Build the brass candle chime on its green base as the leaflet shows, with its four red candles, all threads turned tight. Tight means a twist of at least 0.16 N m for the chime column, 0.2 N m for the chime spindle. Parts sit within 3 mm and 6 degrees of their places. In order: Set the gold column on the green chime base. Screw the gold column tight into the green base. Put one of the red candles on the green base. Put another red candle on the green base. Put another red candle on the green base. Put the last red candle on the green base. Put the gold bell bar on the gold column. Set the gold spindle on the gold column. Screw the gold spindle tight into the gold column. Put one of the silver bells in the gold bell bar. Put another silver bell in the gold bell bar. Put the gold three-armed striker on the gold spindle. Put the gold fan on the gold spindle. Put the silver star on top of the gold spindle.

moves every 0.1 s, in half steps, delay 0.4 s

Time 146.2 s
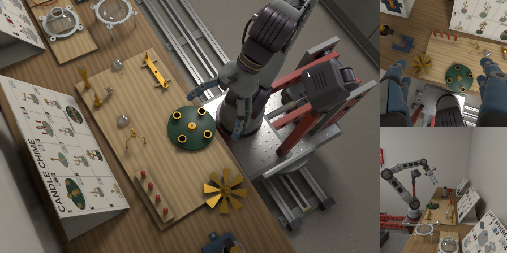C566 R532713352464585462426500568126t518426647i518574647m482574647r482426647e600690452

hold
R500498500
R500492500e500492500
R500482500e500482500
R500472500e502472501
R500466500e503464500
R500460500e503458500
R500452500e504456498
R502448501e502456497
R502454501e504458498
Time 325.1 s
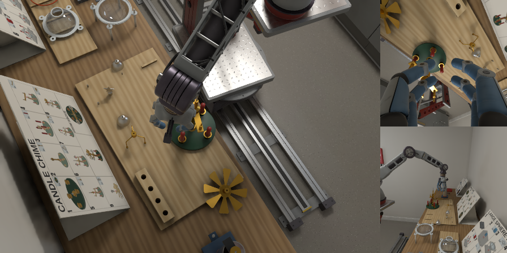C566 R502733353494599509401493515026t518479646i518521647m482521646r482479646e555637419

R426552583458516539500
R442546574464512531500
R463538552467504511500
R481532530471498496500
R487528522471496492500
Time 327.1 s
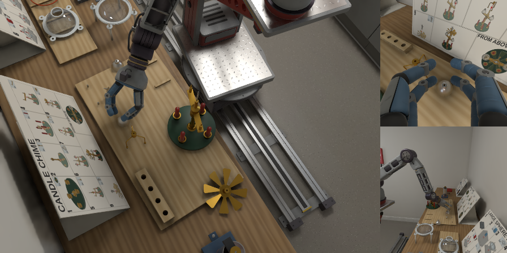C566 R465766372469558424407500538024t518480646i518520646m482521646r482479646e525647442

hold
Rt500501500i500499500m500499500r500501500
Rt500504500i500496500m500496500r500504500
hold
Rt500504500i500496500m500496500r500504500
Rt500504500i500495500m500496500r500504500
Rt500504500m500496500r500504500
Rt500504500i500495500m500496500r500504500
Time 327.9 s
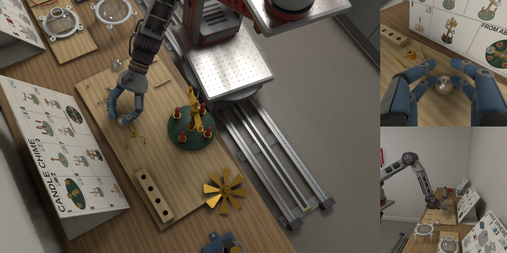C566 R465771373469557424407500538022t518481646i518519646m482520646r482480646e522652441

Rt500504500i500495500m500496500r500505500
Rt500504500i500495500m500501500r500499500
R500502500t500504500i500495500m500501500r500499500
Rt500504500i500495500
Rt500504500i500496500
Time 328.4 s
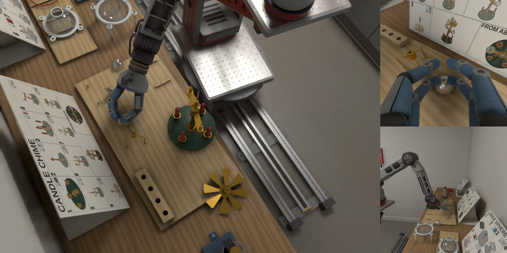C566 R465771373469557424407500538010t518487646i518513646m482515646r482486646e522652441

Rt500501500i500497499m500496499r500504499
Rt500505498i500492496m500490497r500510497
Rt500503500i500497500m500497500r500503500
Rt500503499i500495499m500496499r500504499
Rt500504498i500494498m500495498r500505498
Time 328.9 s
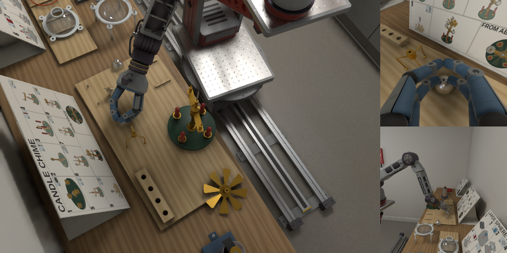C566 R465771373469557424407500538000t518493647i518506647m482514647r482486647e522652441

R500500500m500495498
hold
R500496500
R500476500
R500450500497504500500
R501420498491520506500t500503498i500495497
R503398500486534512500
R506384499486542517500
R504378498486544517500i500496498
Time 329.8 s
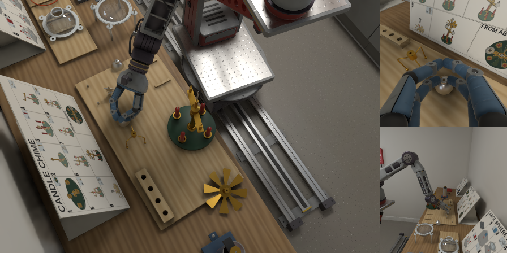C566 R465769373469557424407500538000t518493647i518506647m482513647r482487647e522650441

R516378492487546518500t500503499
R529382486490548517500
R556406476492546511500
R576430468494544505500
R595456460498538499500
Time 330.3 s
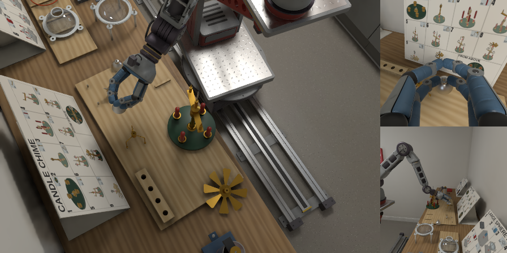C566 R466741372442544431423497563000t518493646i518505646m482513647r482487647e539632442

R610478453502532494500
R618494449504530488500i500496498
R619500447503528482500
R606508450501528478500
R589518458502528477500
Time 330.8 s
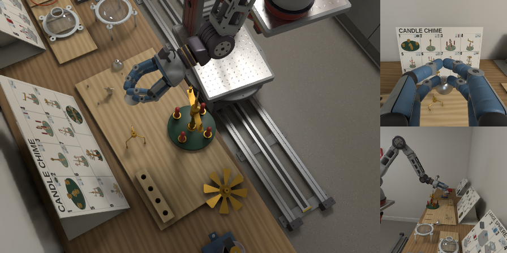C566 R481718367416534457454497588000t518493646i518506646m482513647r482487647e565619436

R559530473503524478500
R526536487504520481500
R503528495502514487500
R500512497t500502498
hold
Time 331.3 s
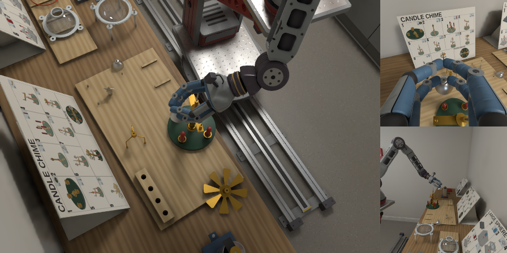C566 R510719355415549481478500598000t518493646i518506646m482513647r482487647e583619427

Rt500502499
hold
R513502502502500501500
R535504503i500497499
R547508504500500503500
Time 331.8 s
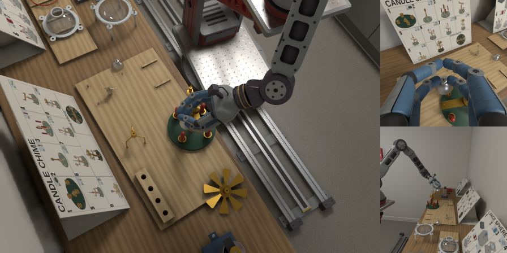C566 R513725354418557490488501599000t518493646i518506646m482513647r482487647e583622423

R542514503500500503500
R529524501
R512528501
R502522501
hold
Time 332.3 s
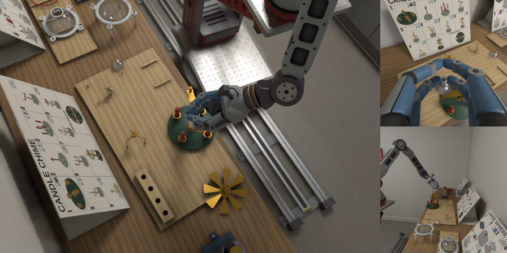C566 R521726354418556490488500599000t518493646i518506646m482513647r482487647e586622422

hold
hold
R501502498
R501506498
R500508500
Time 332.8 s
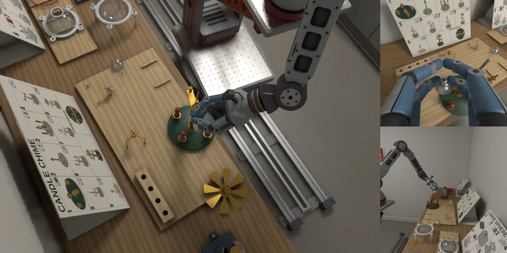C566 R523731355418556491488499599000t518493646i518506646m482513647r482487647e587624419

R500508500
R500510500i500496498
R500510500
R499510502
R499510502
R500510500
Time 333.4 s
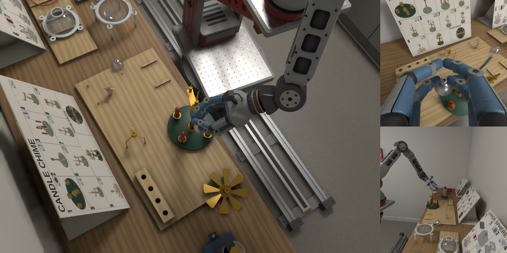C566 R523733354418556491488499599000t518493646i518506646m482513646r482487647e587625418

R500510500
R500510500
R500500500
hold
hold
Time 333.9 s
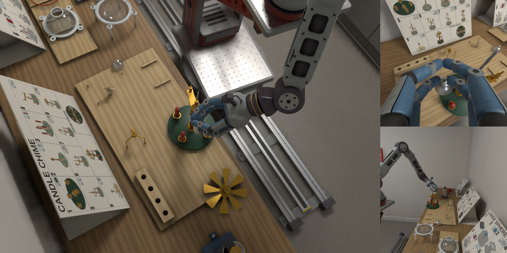C566 R523735354418556491488500599000t518493646i518506646m482513646r482487647e587626417

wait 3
Ri500497499
Rt500500499i500500499m500498499r500503499
Rt500493500i500508500m500503499r500498499
Rt500487500i500515501m500507500r500494500
Rt500487501i500515501m500507501r500493500
Rm500506501
hold
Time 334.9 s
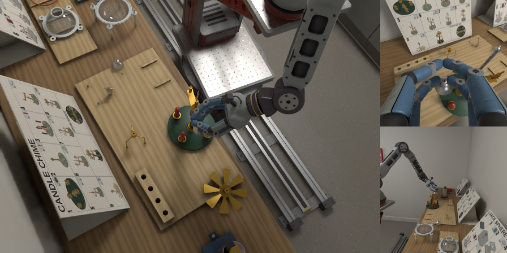C566 R523736354418556491488499599000t518492646i518506646m482513646r482487646e587626416

Ri500501500m500501500
hold
Rt500501500
Ri500499500
hold
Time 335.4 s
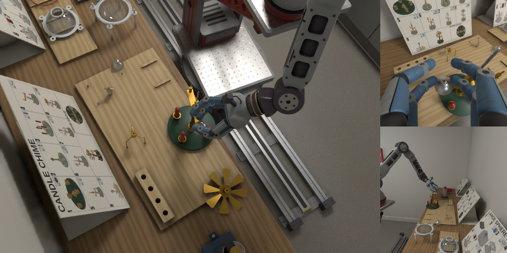C566 R523736354418556491488499599026t518479647i518521647m482520647r482479646e587626416

R500482500
R500456500
R500428500500498500500
R499410502500496500500
R476410527500496500500
R444426558501494498500
R419452582501492498500
R410476593498492499500
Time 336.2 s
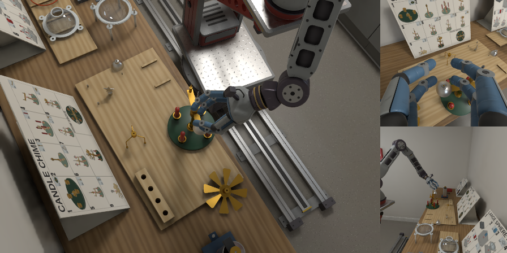C566 R523724354418556490487499599025t518479647i518521647m482520647r482479646e588622422

R406492598498494499500
R408498599500494500500
R406500598500494500500
R406500598501494498500
R406498598501494498500
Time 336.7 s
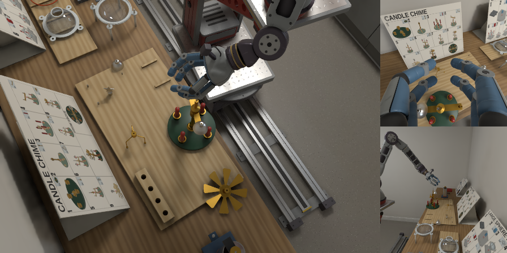C566 R505710373419557484481500598025t518479647i518521647m482520647r482479646e584611443

R408498599500494500500
R406504598500492500500
R408510594500492500500
R419528582500494500500
R437550568500494500500
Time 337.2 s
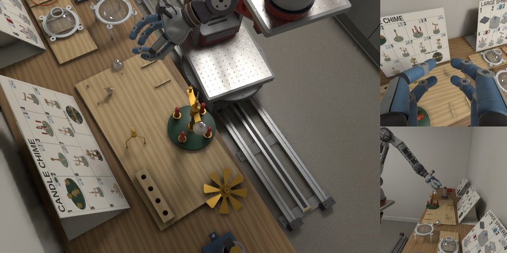C566 R479710399421558480475499597025t518479647i518521647m482520647r482479646e577607457

R455570546500492500500
R472578529500492500500
R485586514500494500500
R494588505500496500500
R499590502501496498500
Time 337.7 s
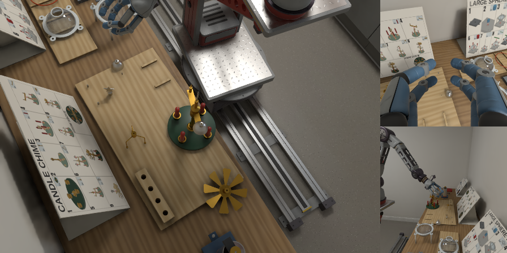C566 R458718421423558475469500595025t518479647i518521647m482520647r482479646e563610464

R500590500501496498500
R500590500500496500500
R500588500500496500500
R502576501500496500500
R502558501500496500500
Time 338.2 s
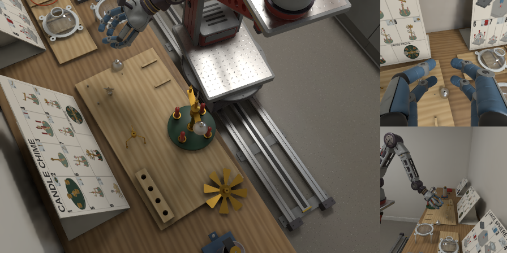C566 R455742424425560471464500593025t518479647i518521647m482520647r482479646e545621460

R500534500
hold
hold
hold
R503520502
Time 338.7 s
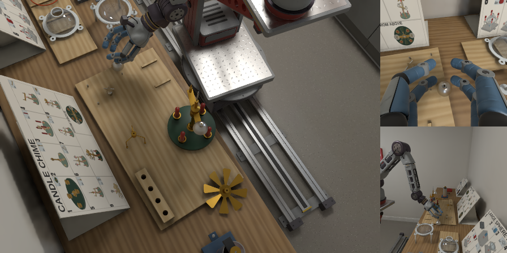C566 R455762424426560468461500592025t518479647i518521647m482520647r482479646e529635455

R505538503500500497500
R503542502
R502534501
R500522500
hold
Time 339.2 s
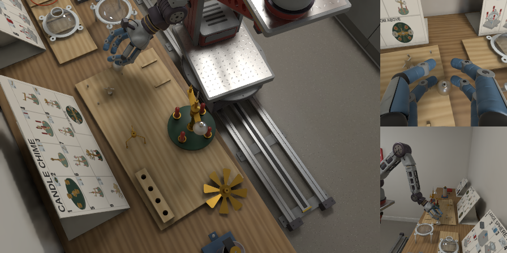C566 R456766424426560468460500592025t518479647i518521647m482520647r482479646e527637455

hold
Rt500502500i500498500m500498500r500501500
Rt500505500i500495500m500495500r500505500
Ri500495500m500495500
Rt500505500i500495500m500495500r500505500
Rt500505500i500495500m500495500r500505500
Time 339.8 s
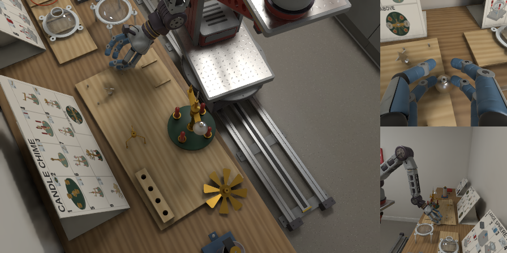C566 R456771425427560468460500592025t518479647i518521647m482520647r482479646e523643453

Rt500505500i500495500m500495500r500505500
Rt500505500i500495500m500500499r500505500
Rt500505500i500495500m500501500r500501500
Rt500505500i500495500
Rt500505500i500494500
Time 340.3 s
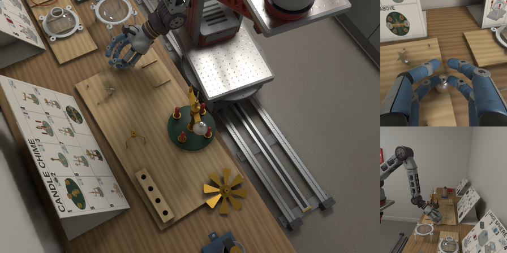C566 R456771425427560468460500592011t518487647i518514647m482514647r482485647e523643453

Rt500501499i500498499m500497499r500503499
Rt500503498i500494497m500492497r500509497
Rt500502498i500495497m500493497r500507497
Rt500505498i500492496m500490496r500511496
Rt500502499i500497498m500495498r500506498
hold
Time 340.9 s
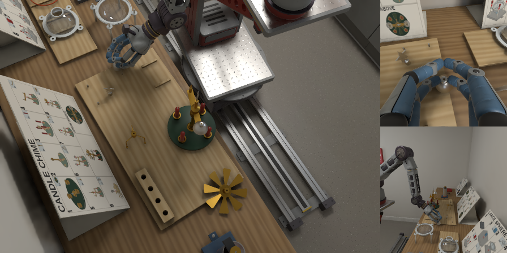C566 R456771425427560468460500592000t518493647i518507647m482515647r482486647e523643453

hold
R506476495i500497499
R516452487
R541436463500502500500
R567434437
R582430426
R585428425500502500500
R587428422
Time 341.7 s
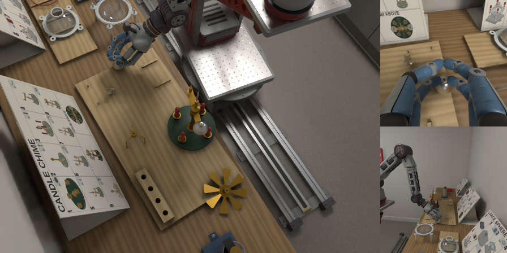C566 R458766423427560468461500592000t518494646i518507646m482514646r482488646e527638453

R587428422500502500500
R586428424500502500500
R586430424500502500500
R581434428500502500500
R572440436500502500500
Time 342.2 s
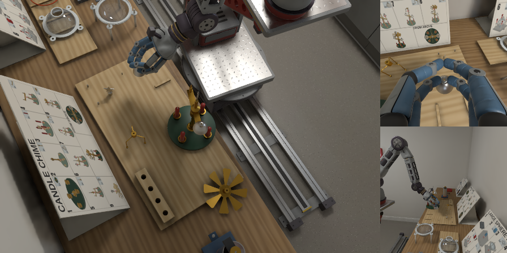C566 R479747405426560469462500592000t518494646i518507646m482514646r482488646e551622445

R555454451
R538470468
R518486486
hold
R498500499
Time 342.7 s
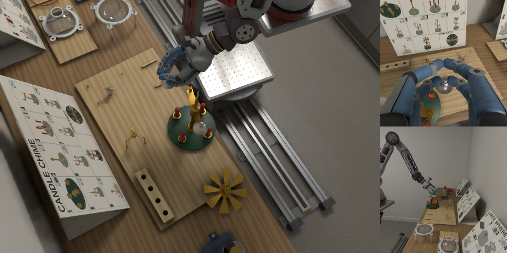C566 R501729385425560471464500593000t518494646i518507646m482514646r482488646e575612445

hold
hold
R521502505500502503500
R542504513
R548510515500500503500
R539516511500500503500
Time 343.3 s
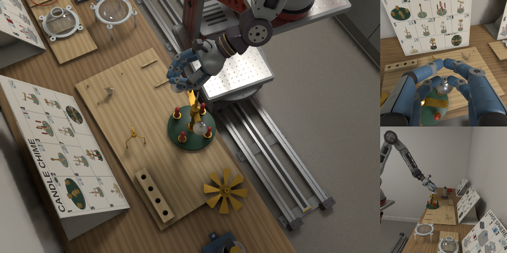C566 R507725381426560471464501593000t518494646i518507646m482514646r482488646e580610446

R524526505
R508528503
R502520501
hold
hold
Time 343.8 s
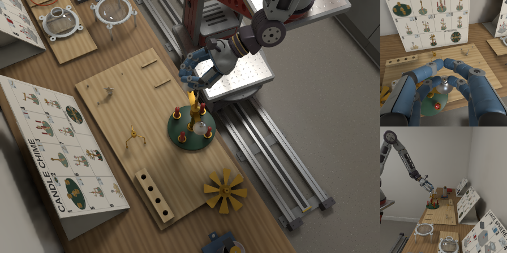C566 R515727383424558471464500593000t518494646i518507646m482514646r482488646e583610445

hold
R500502500
R500506500
R500508500
R500510500
R500510500
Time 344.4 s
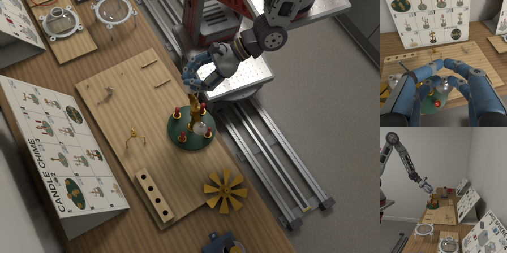C566 R517731384424558472465499593000t518494646i518507646m482514646r482488646e582611442

R500510500
R500510500
R500510500
R500510500
R500510500
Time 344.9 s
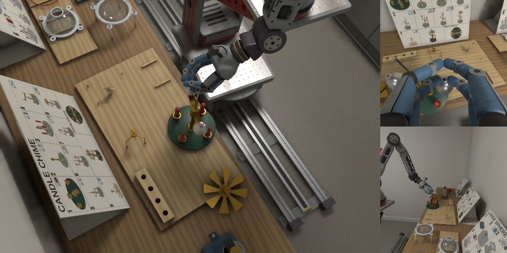C566 R517734384424558472465499594000t518494646i518507646m482514646r482488646e581613440

hold
R500500500
hold
hold
hold
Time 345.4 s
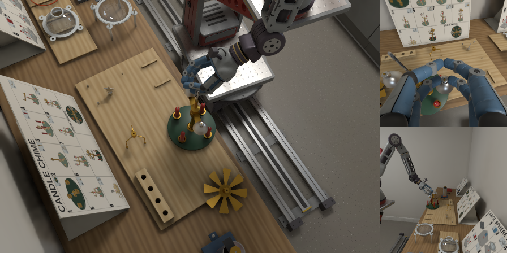C566 R517736384424558472465499594000t518494646i518507646m482514646r482488646e580614437

hold
hold
hold
Rt500498500i500501499m500498499r500502499
Rt500491501i500508501m500503500r500496500
Rt500487501i500513501m500506500r500492500
Rt500488500i500512501m500506500r500491500
R500500500499500502500t500493500r500494500
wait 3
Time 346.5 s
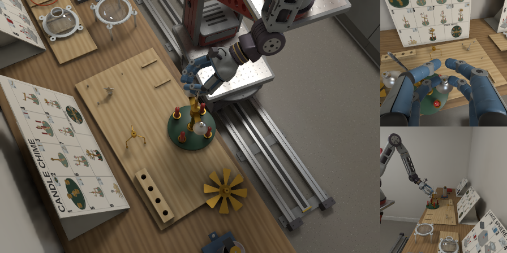C566 R517736384424558472465499594011t518486647i518513646m482516646r482485646e580614438

hold
R497476500
R489460502501498498500t500499500i500502500m500501500r500499500
R458478507501492498500
R423512509501486496500
R397534513502480494500r500499500
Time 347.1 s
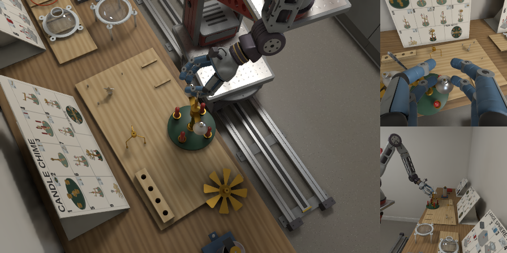C566 R517735384424558471465499593025t518479647i518520647m482521646r482479646e580614437

R390544510502476494500
R393552488502474494500
R403556460502474494500
R423556428503474495500
R444552409503474495500
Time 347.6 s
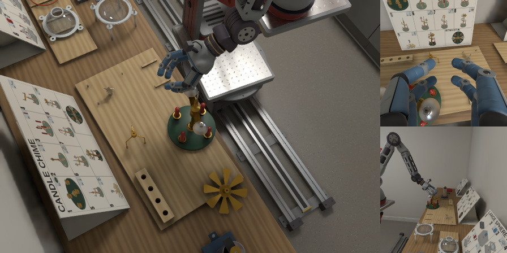C566 R499736386429561464454499589028t518478647i518522647m482522646r482478646e572613443

R464546403503476495500
R474540408501480496500
R483530427500486497500
R489518453501490498500
R496508475
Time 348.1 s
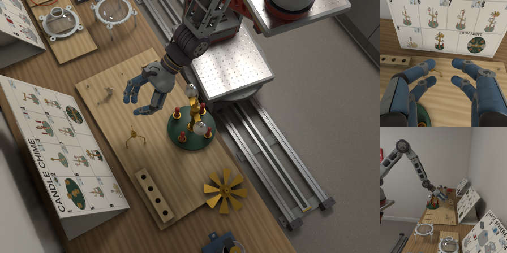C566 R478750369443566451434499575028t518478647i518522647m482522646r482478646e550627436

hold
hold
hold
R504518501498498499500
R509536501
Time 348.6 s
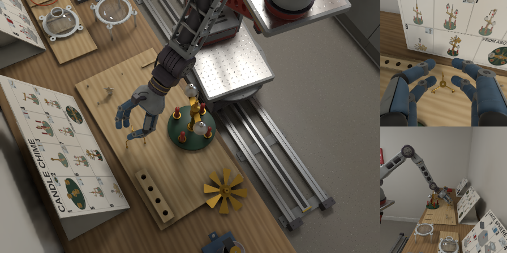C566 R474756356449568447427500569028t518478647i518522647m482522646r482478646e545637428

R506540502
R502532501
R500520500
hold
hold
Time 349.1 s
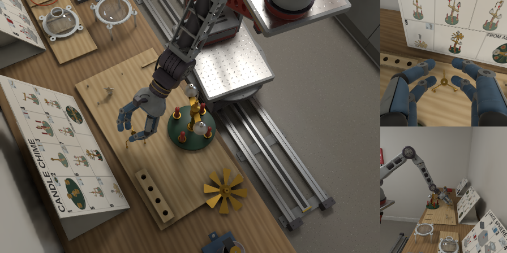C566 R476761356450568446427501568028t518478647i518522647m482522646r482478646e543639427

Rt500502500i500498500m500499500r500501500
Rt500505500i500495500m500496500r500505500
Ri500495500
Rt500505500i500495500m500496500
Rt500505500i500495500m500496500r500505500
Rt500505500i500495500m500496500
Rt500505500i500495500m500496500r500505500
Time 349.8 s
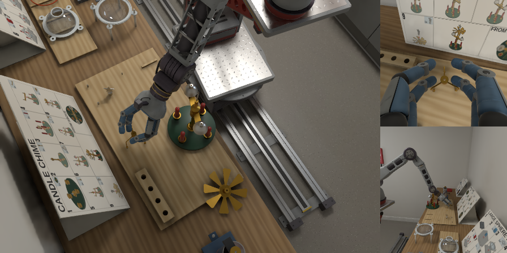C566 R476764356450567446427501568024t518480647i518521647m482521646r482479646e542642425

Rt500505500i500495500m500496500r500505500
Rt500505500i500495500m500501500r500500499
Rt500505500i500495500m500501500r500499500
Rt500505500i500494500
Rt500501500i500499500m500498500r500501500
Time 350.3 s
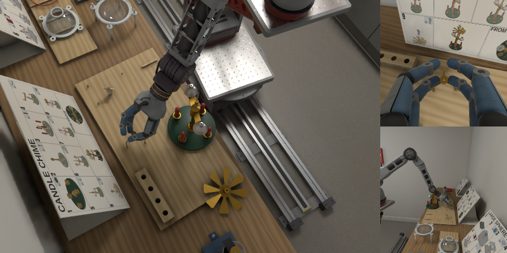C566 R476764356450567446427501568009t518488647i518513647m482516647r482485647e542642425

Rt500504498i500493497m500492498r500508498
Ri500494497
Rt500507497i500490495m500488496r500511496
Rt500503499i500495498m500494498r500506498
Ri500495498m500494498
R500496500
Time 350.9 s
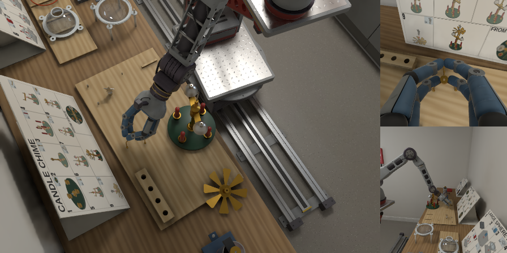C566 R476764356450567446427501568000t518495646i518507647m482515647r482486647e542642425

R500476500
R500450500500502500500
R500426500500512500500i500496498
R500410500500520500500t500502498
R513412502500522500500
R527424507502522501500
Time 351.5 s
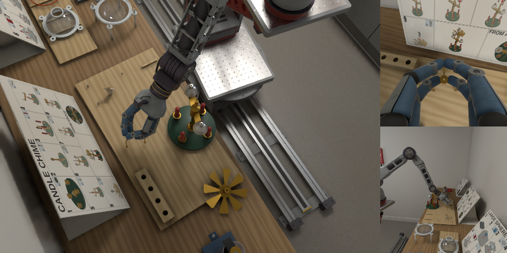C566 R476760356450567446427501568000t518495647i518507646m482514647r482486647e542641426

R535434510502520501500
R542436513501522498500
R558436519501524498500
R573436522501526498500
R586434527501528498500
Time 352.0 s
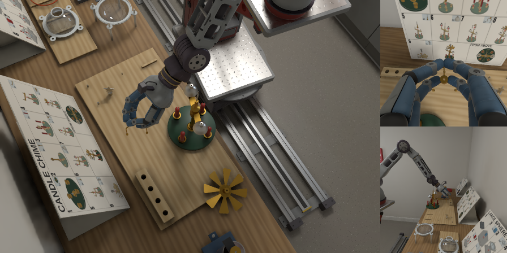C566 R479739357441567455440500580000t518494646i518507646m482514647r482486647e555627431

R597434530501530498500
R595436528503530500500
R585442526503526500500
R565456519501520498500
R542470513500514500500
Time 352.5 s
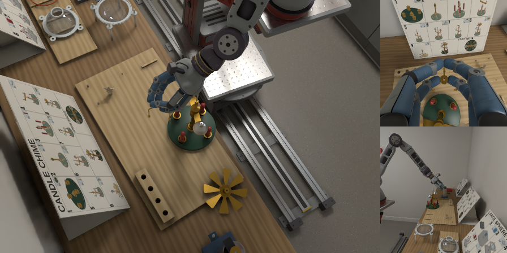C566 R498721363433567469459501591000t518494646i518507646m482514647r482486647e573615439

R519486504500508500500
R506494502
hold
hold
hold
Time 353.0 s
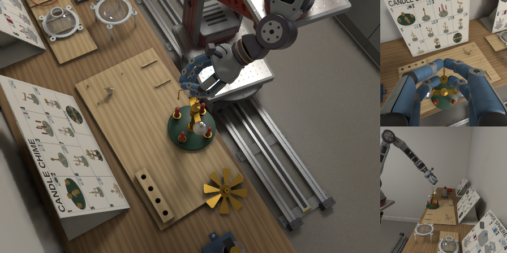C566 R515709369429568482477501597000t518494646i518507646m482514647r482486647e587608448

hold
R514506500500498500500
R528512502499496502500
R523518502t500502499
R509520501
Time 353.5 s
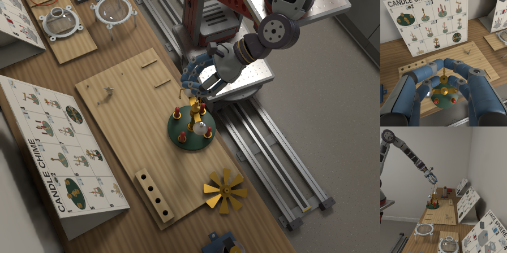C566 R515708369429568483477501597000t518494646i518507646m482514647r482486647e587608448

R503516500
hold
R500500500
hold
hold
